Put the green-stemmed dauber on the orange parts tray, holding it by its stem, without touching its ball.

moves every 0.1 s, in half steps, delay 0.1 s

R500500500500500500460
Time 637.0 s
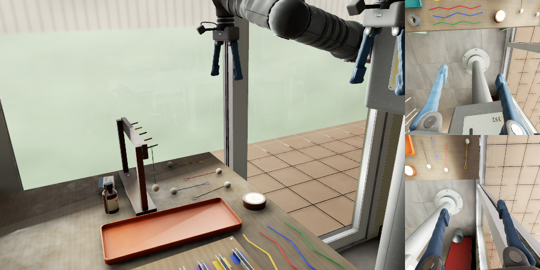C520 R523546524500600500447500585124e556499449 L596537412500600500480500598124e637478339

R489502491499506502460
R472508480496518503460
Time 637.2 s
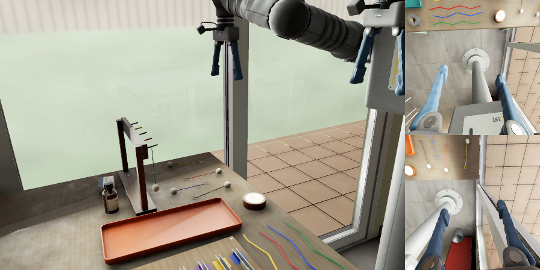C520 R522546524500600500447500585124e556499449 L596537412500600500480500598124e637478339

R451514461493534505500
R433520444491548508460
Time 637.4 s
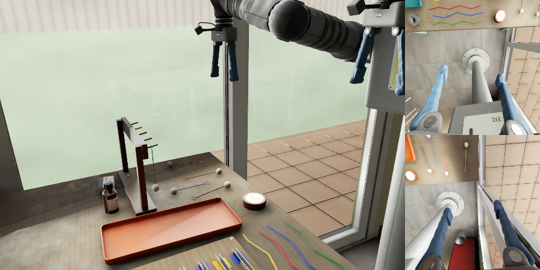C520 R519547522499600499453501588095e555500449 L596537412500600500480500598124e637478339

R421524428490558513460
R417526419491560516460
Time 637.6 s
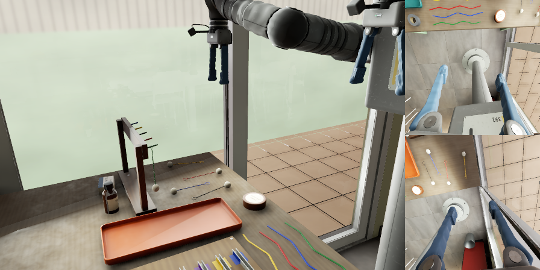C520 R513549516496600497468502595084e555505449 L596537412500600500480500598124e637478339

R419528415493560517460
R423530413496556519482
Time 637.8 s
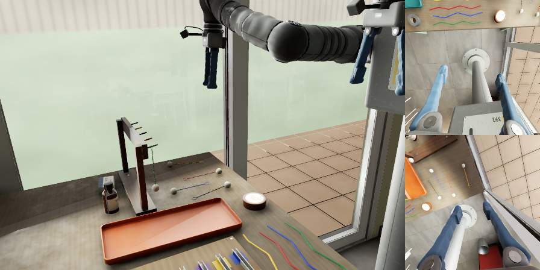C520 R505551509490599496487503599041e555513447 L596537412500600500480500598124e637478339

R428532407500550521500
R434532401501542523500e535622483
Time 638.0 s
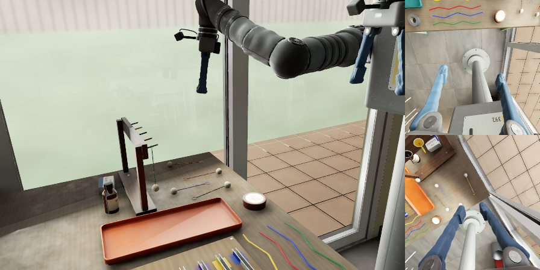C520 R498554501485599498505503600037e556523445 L596537412500600500480500598124e637478339

R441534393503532527500e545622486
R448534388505522532500e549632498
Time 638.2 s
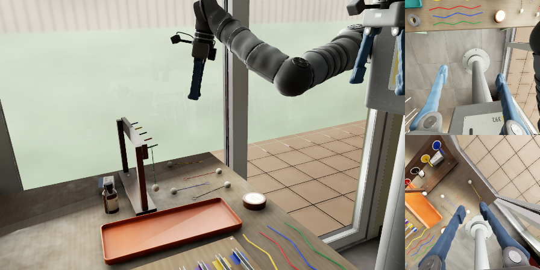C520 R494556495480598501515502599037e559535444 L596537412500600500480500598124e637478339

R458536387506510533500e550642517
R469534388505498535500
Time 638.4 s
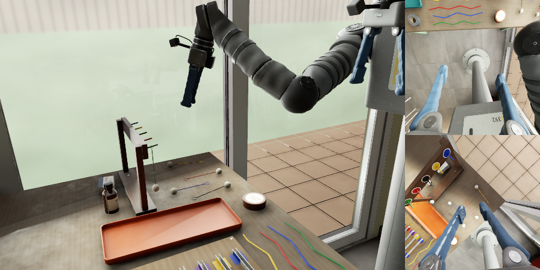C520 R489559485471596505523502597037e563546443 L596537412500600500480500598124e637478339

R479532394505490532500
R486528403505482532500
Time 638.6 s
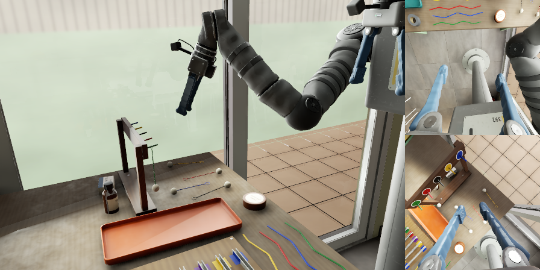C520 R485563472459591508523502597037e567559446 L596537412500600500480500598124e637478339

R493524411504478530500
R498522418502474529500
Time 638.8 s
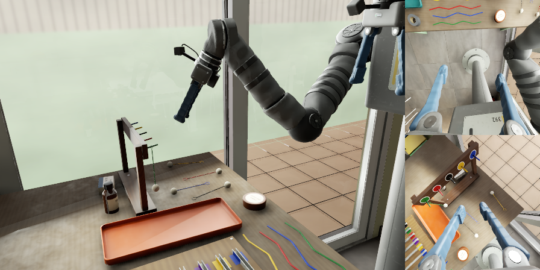C520 R484565466452588508520501598037e571569450 L596537412500600500480500598124e637478339

R501520420500472528500e532574553
R504520420502470529500e536568550
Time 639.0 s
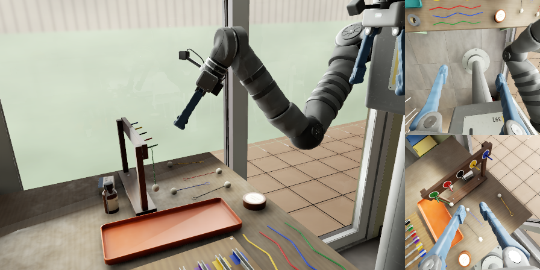C520 R484567458444583506512501599037e574577455 L596537412500600500480500598124e637478339

R509520418501468531500
R513520416498464531500
